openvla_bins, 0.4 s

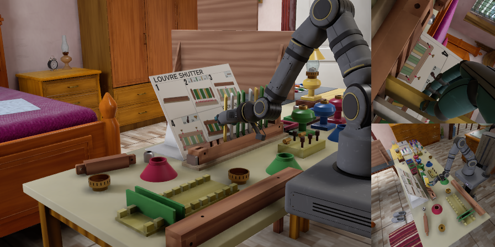R 133 -5 1418, 1 15 99, -100 -2 1, 3, tips 13 31 104, 20 46 106, 5 46 105. Base. Camera 479, -3 -97 -25

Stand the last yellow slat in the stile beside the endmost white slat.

128 128 128 128 128 128 38 127 116 131 129 136 130 128 136 130 128 128 128
